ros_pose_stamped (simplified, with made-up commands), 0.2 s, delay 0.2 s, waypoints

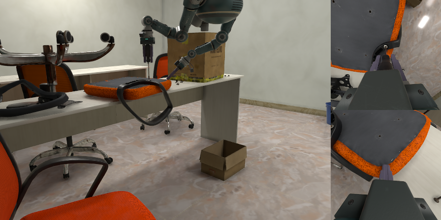R 305 131 832, 46 53 -71, 76 -65 0, 0. L 239 354 967, 0 0 -100, -82 -57 0, 30. Camera -1031 1351 1075, 72 -64 -25, -67 -74 -1
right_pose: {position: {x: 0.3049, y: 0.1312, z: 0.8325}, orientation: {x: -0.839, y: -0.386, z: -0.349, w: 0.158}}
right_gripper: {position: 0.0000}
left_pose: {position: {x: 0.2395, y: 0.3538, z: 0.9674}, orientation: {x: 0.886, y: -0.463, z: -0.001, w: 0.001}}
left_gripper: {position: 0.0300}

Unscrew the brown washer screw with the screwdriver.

right_pose: {position: {x: 0.3042, y: 0.1310, z: 0.8216}, orientation: {x: -0.843, y: -0.385, z: -0.340, w: 0.157}}
left_pose: {position: {x: 0.2408, y: 0.3530, z: 0.9640}, orientation: {x: 0.798, y: -0.602, z: 0.001, w: 0.000}}
left_gripper: {position: 0.0003}
